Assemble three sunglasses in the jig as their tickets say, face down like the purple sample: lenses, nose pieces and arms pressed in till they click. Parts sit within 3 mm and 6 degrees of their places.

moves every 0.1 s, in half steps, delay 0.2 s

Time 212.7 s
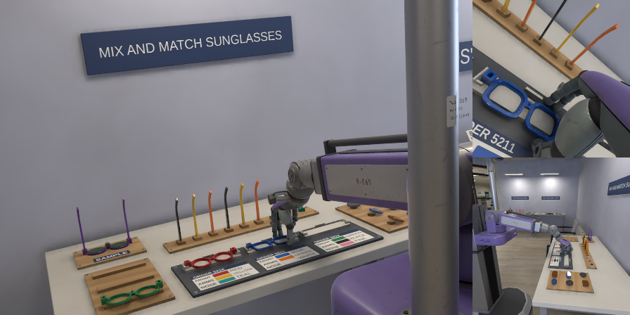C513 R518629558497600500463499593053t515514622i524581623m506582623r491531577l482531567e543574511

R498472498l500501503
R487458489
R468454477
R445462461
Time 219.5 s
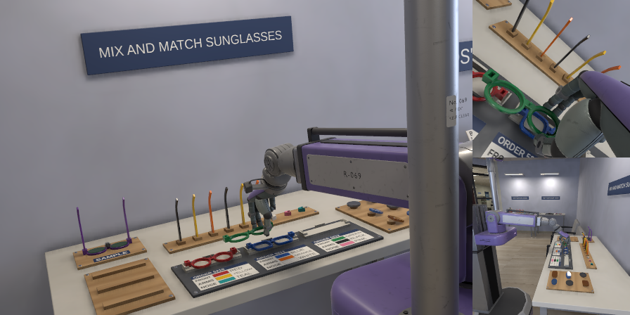C513 R509617552499600500458499591035t515520622i524570623m506569623r492528565l483531557e536565505

R605498545
R604498549
R604498553
R600498556
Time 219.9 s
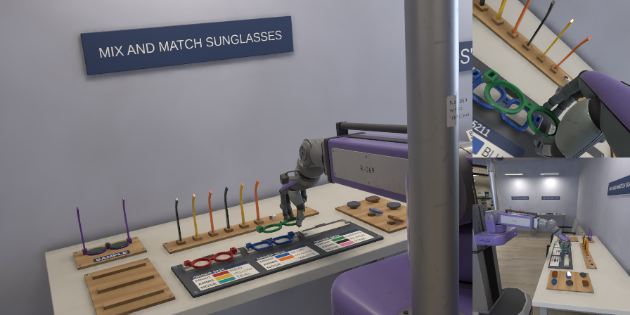C513 R534617563499600501458499591035t515520622i524570623m506569623r492528565l483531557e554565513

R594502556
R590510553
R569526540
R542542523
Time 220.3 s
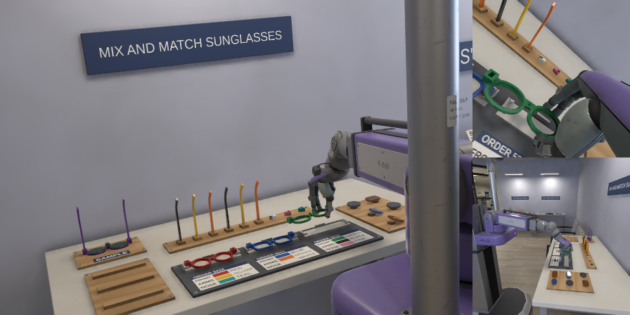C513 R553618574499600501458499591035t515520622i524570623m506569623r492528565l483531557e570565524

R519540510
R506520502
hold
hold
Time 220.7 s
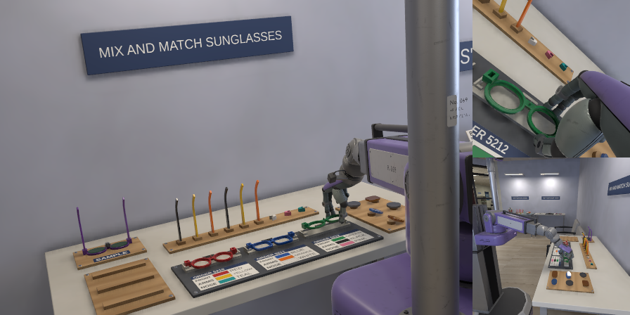C513 R557625576500600501458499591035t515520622i524570623m506569623r492528565l483531557e574571527

hold
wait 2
R500500498
hold
hold
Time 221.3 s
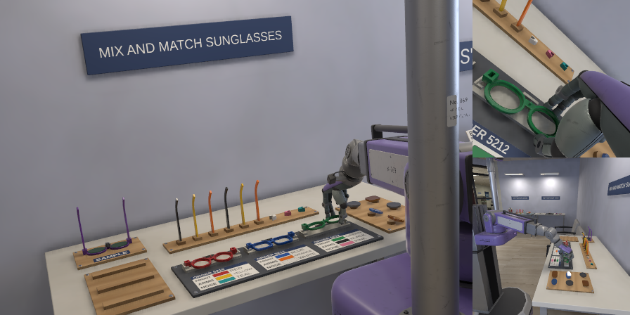C513 R557625576500600501458499591035t515520622i524570623m506569623r492528565l483531557e574571527

hold
R502504498500502506500t501523494r500501498l501500500
R504510498501504510500
R504512498
R502510498500502502500
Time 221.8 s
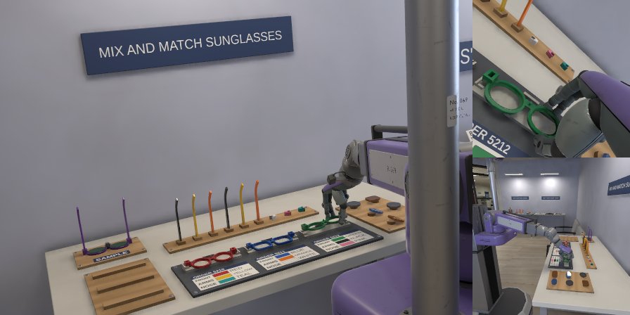C513 R557626576496600501460498591035t514520622i524570623m506569623r492529564l483531556e575573527

R500510500
R500510500
R500508498
R502502498
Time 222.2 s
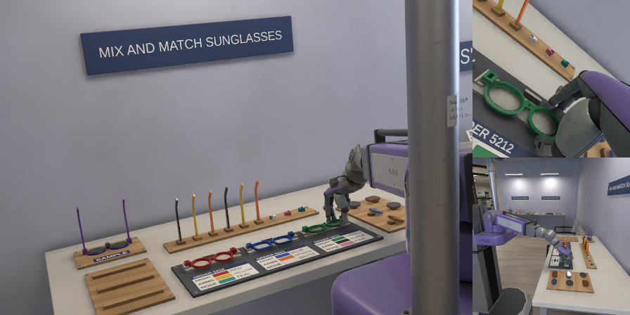C513 R557628576495600501461497592035t514520622i524569623m506569623r492529564l483531556e575575527

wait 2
Rt502517496i499490498m500492498
Rt501506499i500497499m500497499r500500499
R500500498t500499500i500501500m500501500r500500501
Rr499500500
Ri500501500m500501500r500500499
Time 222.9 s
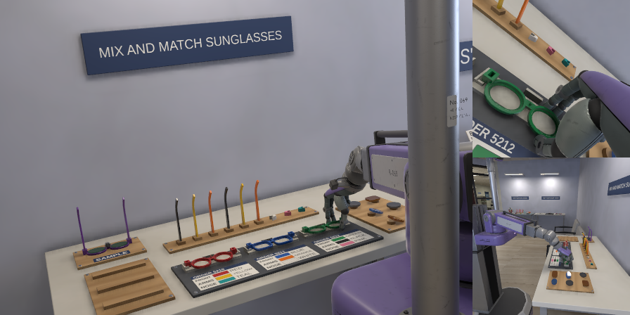C513 R557629576495600501461497592038t514518622i524571623m506571623r492529565l484531556e575575527

Rt500499500m500501500r500500499
Rt500497500i500503500m500503500
R502498500t500494500i500507500m500508500r500500503l500499503
Rt501497500m500508500r499501507l499500505
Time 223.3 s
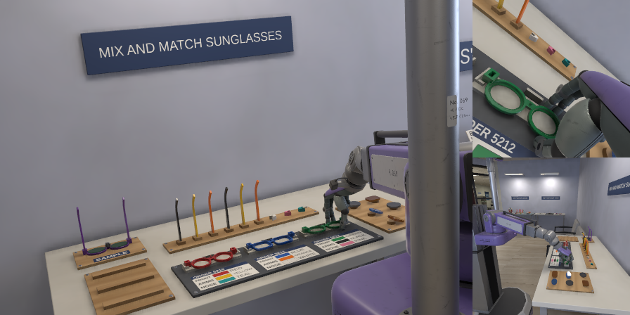C513 R557629576495600501461497592041t514517622i524573623m506572623r492529565l484531556e575575527

Rt501500500m500504500r499501505l499501510
Rt501503500i500501500r499500503
Rr500501503l500500503
Rm501499500r500501503l500500505
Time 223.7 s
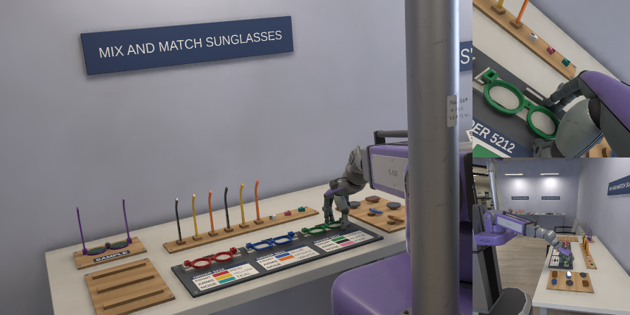C513 R557629576495600501460497592049t515515622i524579623m506579623r492530572l482531565e575575527

R500496498i500499500r500501503
R500494498r500501503
R502482500r500501502l500501502
R506468502
R521458512l500501502
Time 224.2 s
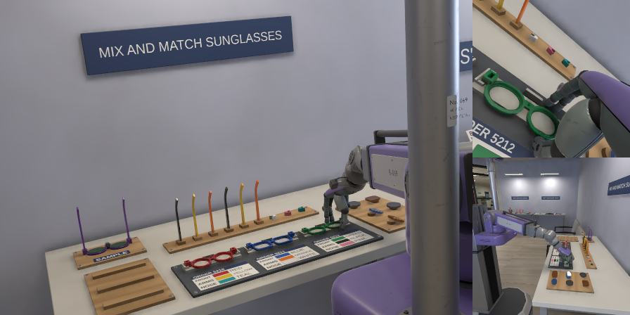C513 R557628576496600501460497592047t515516622i524578623m507578623r492531577l482531569e575574527

R542456523500500498500
R565466537
R581480545498498496500
R588490551498498496500
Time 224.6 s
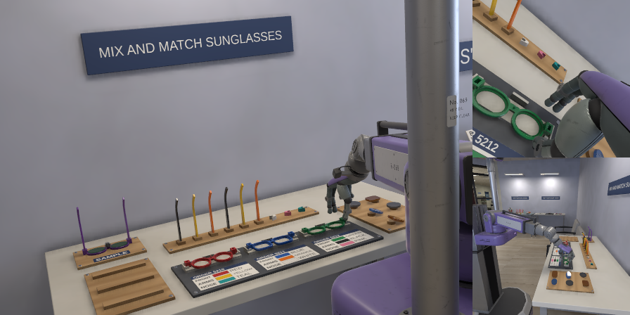C513 R563620579496600501460498592047t515517622i524578623m507578623r492532578l481532571e581567531

R590496551500498496500
R585500547500500496500
R573508540500500496500
R552522530500500496500
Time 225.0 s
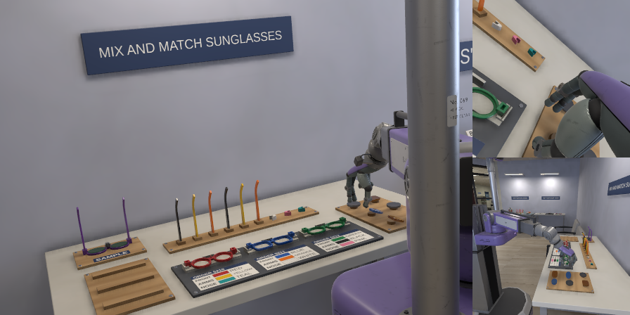C513 R582618590499600500459499591047t515517622i524578623m507578623r492532578l481532571e596566542

R533534517
R516524505
R504508500
hold
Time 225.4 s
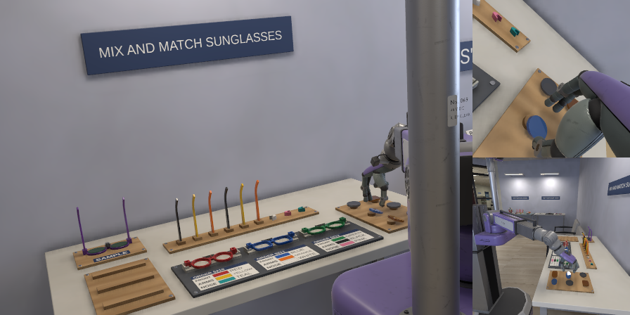C513 R592624595500600500459500591047t515517622i524578623m507578623r492532578l481532571e602571547

hold
R504498500497498514500t500501500i500498500m500498500
R508498503494496528500i500497500m500499500l501500500
R514500503493496536500t500507499i500494499m499496499r500499499l501500499
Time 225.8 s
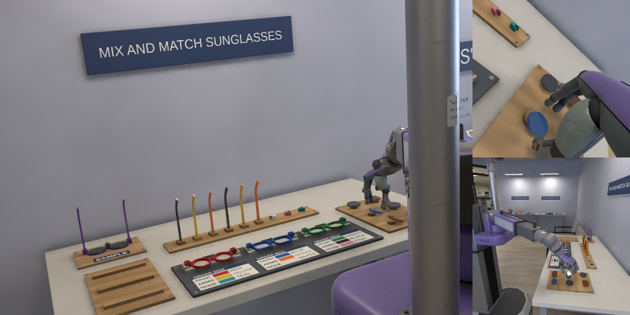C513 R591624595497600499459500591046t515517622i524578623m507578623r492532578l481532571e604571547

R512500503493496536500t500500501i500499500m500499500r499500500l501500500
R512500503491496535500t500499500
R510500503491496533500t500499500
R508500501494498522500t500501500
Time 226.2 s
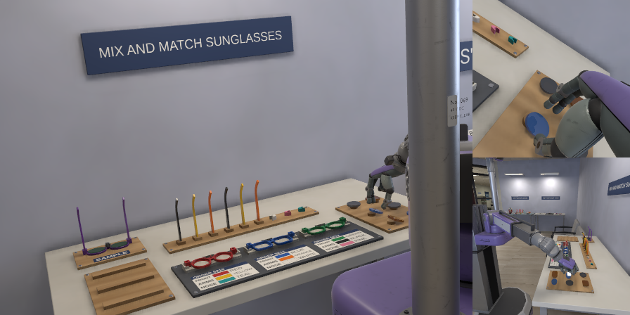C513 R593624596476597495457494590041t515519622i524574623m506576623r491531578l482532570e616575552

hold
hold
hold
R483492507509500491500
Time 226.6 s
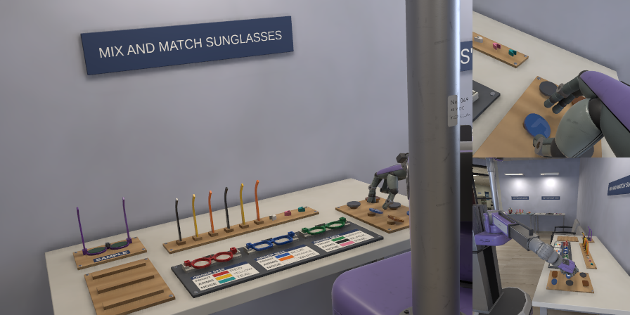C513 R594624596463593491457492590042t515519622i524575623m507576623r491532578l482532570e620577553

R468488518517500483500
R462492521520500482500
R464502519515500485500
R477512510509502491500
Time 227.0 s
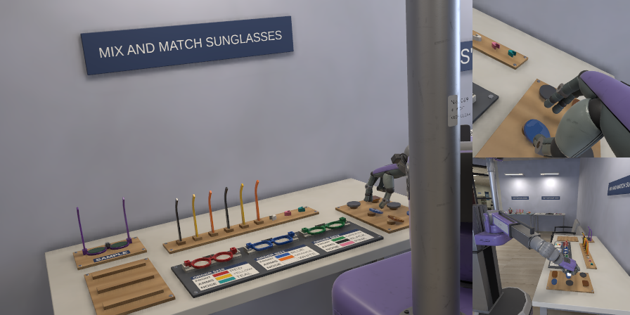C513 R590623599470595498456488589041t515520622i524575623m507576623r491532578l482532570e613575553

R490518503
R496512500502500500500
R496506498
R492506499
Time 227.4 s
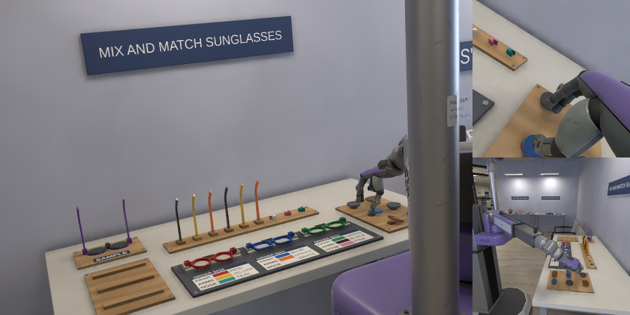C513 R586625601476597503456486589041t515520622i524575623m507576623r491532578l482532570e609577553

R490506499
R490506499
R488506499
R488506499t503500501
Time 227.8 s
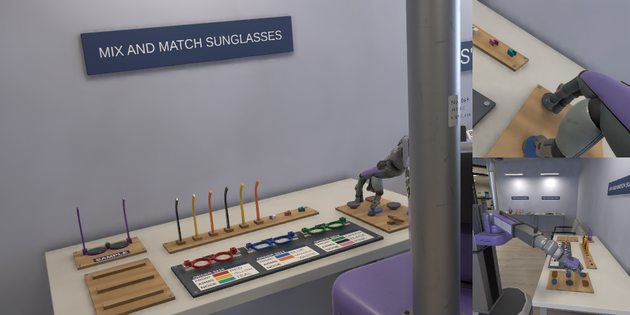C513 R585625601476597503455486588042t512519622i524575623m507576623r491532578l482532570e607577552

R490506497t503500501
R494506498
Rt502497501
R498500500
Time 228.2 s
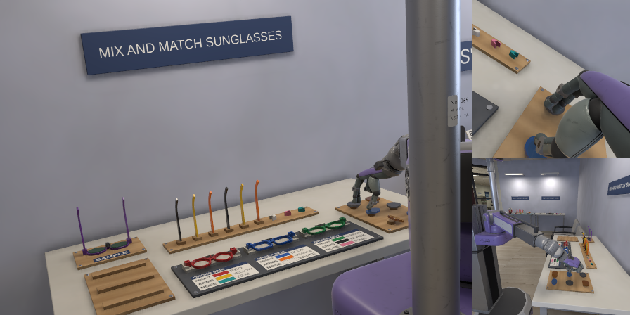C513 R583625601476597503455486588039t515522622i524575623m507576623r491532578l482532570e606577552

R498494498500500500500t502496501
R500484496500502496500t502496501
R505476492499502490500t500498500
R511484485497504482500t499500500
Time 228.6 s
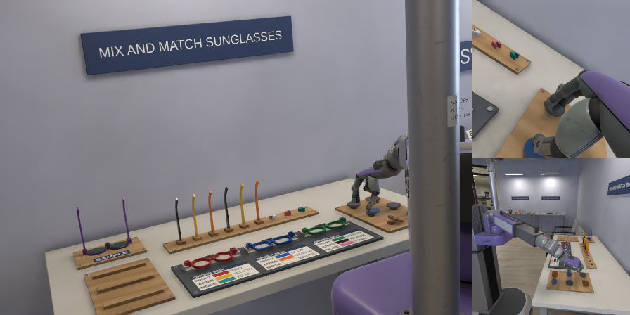C513 R583623601478598503456487589043t517518623i524575623m507576623r491532578l482532570e605576552

R516496477498504476500t498501499
R518506475498504474500
R518508477496504474500
R511504485497504482500
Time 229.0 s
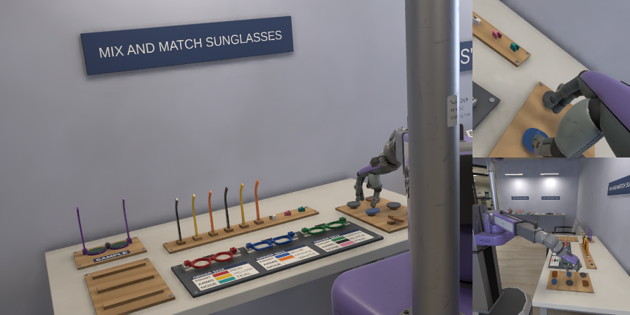C513 R586623597493600502457495590042t515519622i524575623m507576623r491532578l482532570e602571548

hold
hold
hold
R502506500500492500500
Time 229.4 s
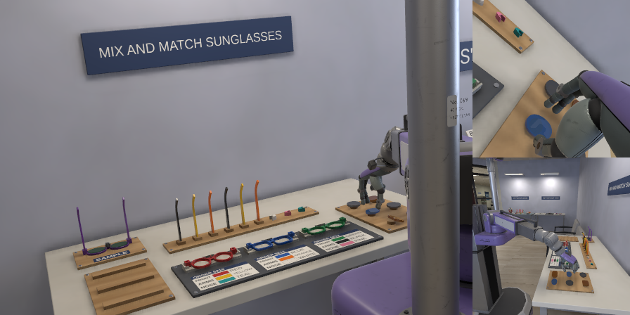C513 R588623595501600501458499591042t515519622i524575623m507576623r491532578l482532570e599570546

R504514500498486500500
R504516500
R502514500
R500514498
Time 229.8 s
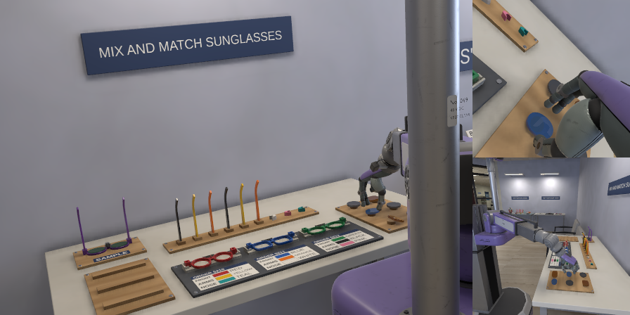C513 R588626596501600500452500588042t515519622i524575623m507576623r491532578l482532570e601572548

R500512498
R500508498
hold
hold
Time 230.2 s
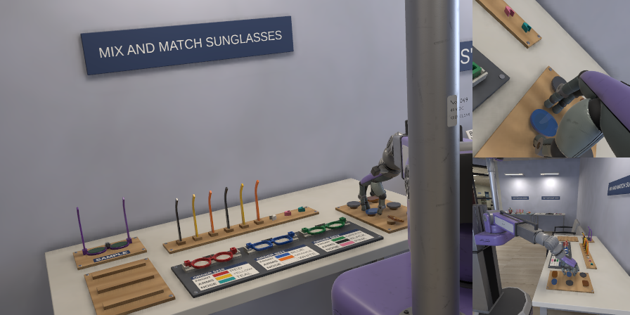C513 R588629595501600500453500588042t515519622i524575623m507576623r491532578l482532570e601575548

hold
Rt500503500i500493500m500496500
Rt500506500i500492500m500493500
Rt500509500i500492500m500490500
Rt500510500i500494500m500495500
Rt500498500i500497500m500495500
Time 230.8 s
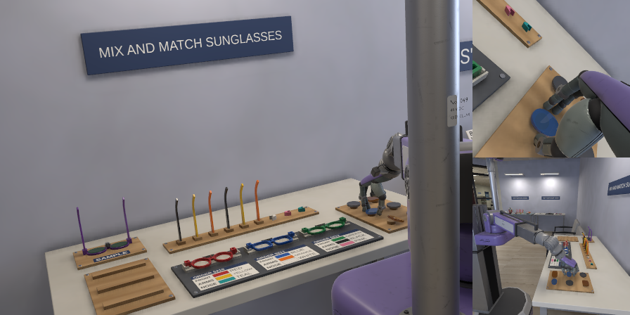C513 R588629595501600500453500588032t515523622i524569623m507571623r491532578l482532570e601575548

Rt501504499i499494499m500498499
Rt502510497i499491499m499495498r501499496l501500497
Rt502517495i499491498m499495497l502499496
R500488498r500499496
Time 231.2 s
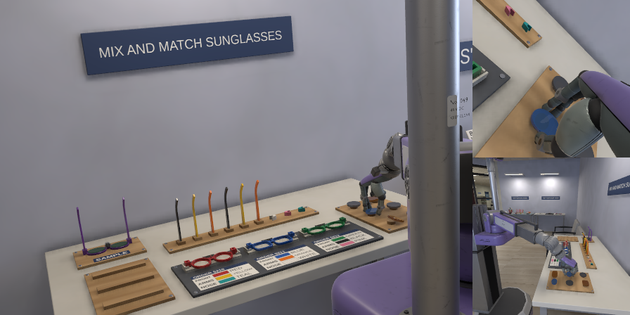C513 R588629595501600500453500588028t515523622i524566623m507567623r491532578l482532570e601575548

R498470498t502517495i498490498m500494498r500499496l502500496
R487456491i498489498r500499496l502499496
R470452479500502500500r500499496l501499496
R449460466500504500500r500499496l501499496
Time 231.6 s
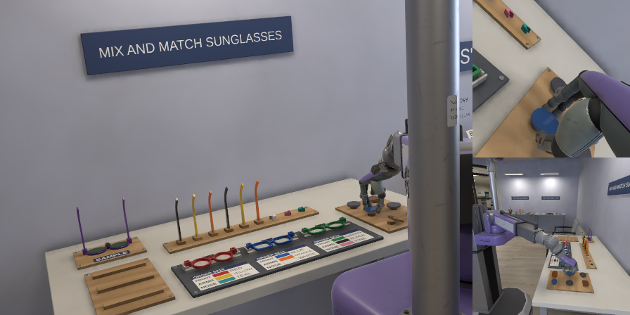C513 R587624595501600500453500588026t514525622i524566623m506566622r492530573l483531564e600570547

R429476454500504502500
R418488447500504502500r500499496l501500498
R416492447500504500500
R420500449500504500500r500499496l500501499
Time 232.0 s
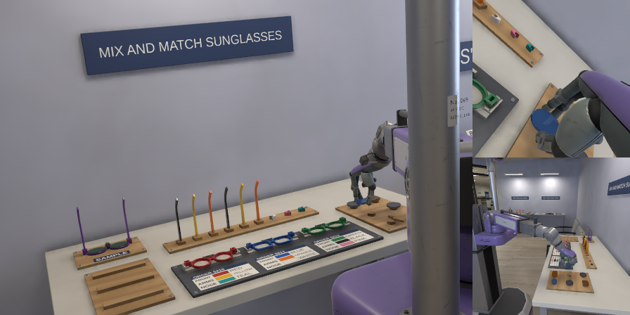C513 R576618588500600500455500589026t514525622i524566623m506566622r492529569l484530560e588566538

R428508452500504500500
R445522463
R468536477498502502500r500500497l500501499
R487534491
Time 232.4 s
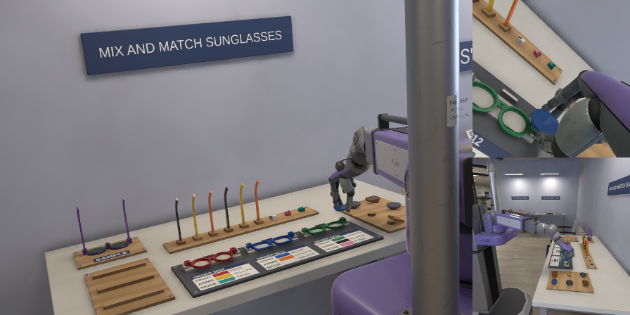C513 R560619578501600500458500591026t514525622i524565623m506566622r492528566l483530558e575567529

R496518498
hold
hold
hold
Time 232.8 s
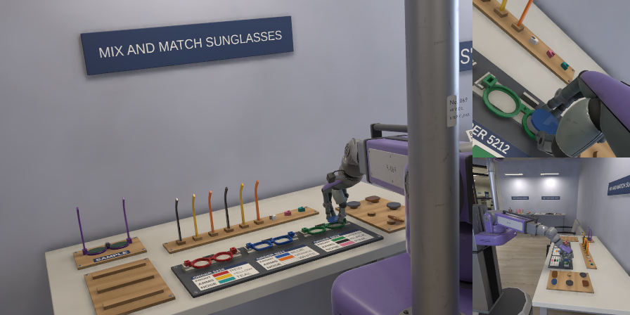C513 R557625576500600499458501591026t514525622i524565623m506566622r492528564l483531557e574571528

R502506498500504500500
R502512496500508500500
R500510496500508502500
hold
hold
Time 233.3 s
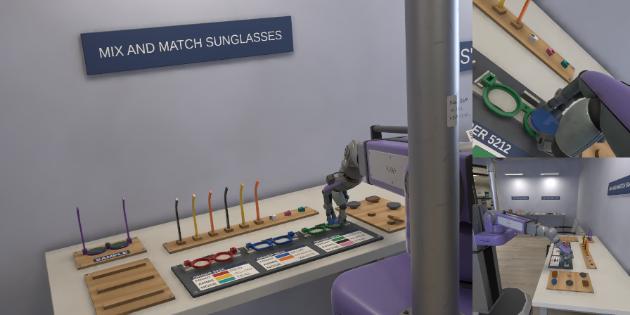C513 R557626576500600499461501592026t514525622i524565623m506566622r492528564l483531557e573572527

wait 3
R502500500
hold
hold
R502500498
hold
Rt503513497i499492499m500496499r500501499
Rt501504499i500497500m500499500r500500499
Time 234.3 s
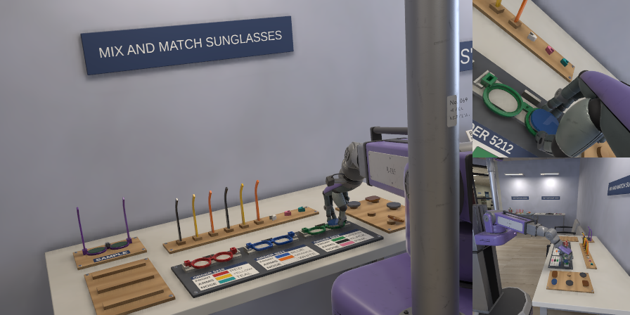C513 R557627576499600499462500593026t514525622i524565623m506566622r492528564l483531557e573573527

Rt500499500i500501500m500501500r500499500
Rr500499500
Ri500501500m500501500
Rt500500499i500501500m500502500
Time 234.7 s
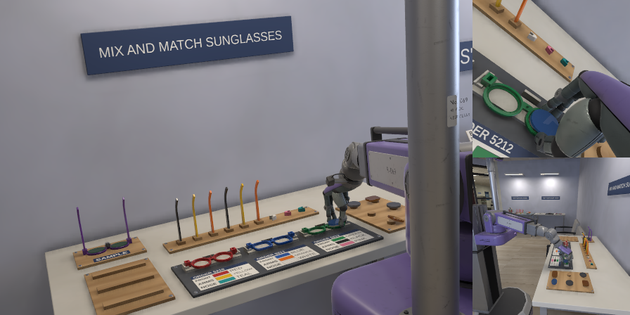C513 R557627576499600499462500593029t514522622i524566623m506567622r492528565l483531557e573573527

Rt500498500i500504500m500504500
Rt500496500i499506500m500506500
Ri499506499m500504500
Rt500499500m500501500
